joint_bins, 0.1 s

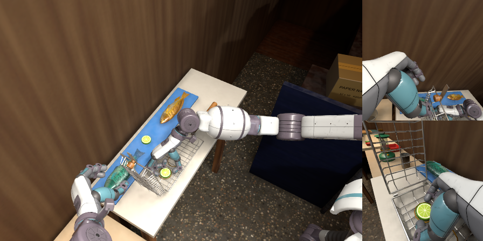R joints 68 2 -50 71 64 -66 2, 711 268 12, -38 29 -88, 62 78 -1, 33, tips 22 21 138, 24 95 140, 8 54 92. L joints 75 92 -48 96 -46 46 -163, 666 520 389, 14 -80 -59, -99 -16 -1, 58, tips 21 -19 153, 30 -97 154, 6 -97 154. Torso joints 491. Base. Camera 260 701 1167, 40 -47 -79, -75 -66 1

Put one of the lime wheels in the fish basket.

129 128 129 130 128 126 130 71 128 128 128 128 128 128 128 128 128 128 128 128 128 128 128 128 124 128 128 128 128 128 128 128 128 128 128 128 128 128
